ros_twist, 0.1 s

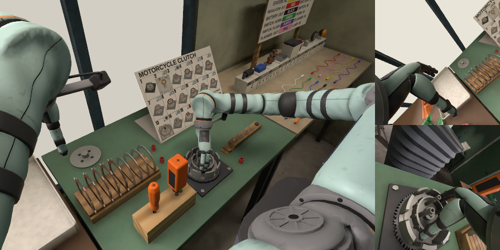R 423 -55 62, 4 1 -100, -71 70 -2, 81, tips 12 -9 104, 18 86 105, 4 89 105. L 445 358 418, 0 0 -100, -100 0 0, 81, tips 13 10 103, 20 -89 104, 6 -89 105. Base. Camera 77 412 709, 52 -56 -65, -70 -72 6

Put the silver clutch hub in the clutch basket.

right_twist: {linear: {x: -0.001, y: 0.001, z: 0.067}, angular: {x: 0.00, y: 0.00, z: 0.00}}
right_gripper: {position: 0.080}
right_thumb: {thumb_x: 0.000, thumb_y: 0.000, thumb_z: 0.000}
right_index: {index_x: 0.000, index_y: 0.000, index_z: 0.000}
right_middle: {middle_x: 0.000, middle_y: 0.000, middle_z: 0.000}
left_twist: {linear: {x: 0.036, y: -0.056, z: -0.085}, angular: {x: 0.00, y: 0.02, z: -0.52}}
left_gripper: {position: 0.081}
left_thumb: {thumb_x: 0.000, thumb_y: -0.039, thumb_z: 0.010}
left_index: {index_x: -0.001, index_y: 0.071, index_z: 0.010}
left_middle: {middle_x: -0.001, middle_y: 0.040, middle_z: 0.000}
cmd_vel: {linear: {x: 0.000, y: 0.000}, angular: {z: 0.00}}
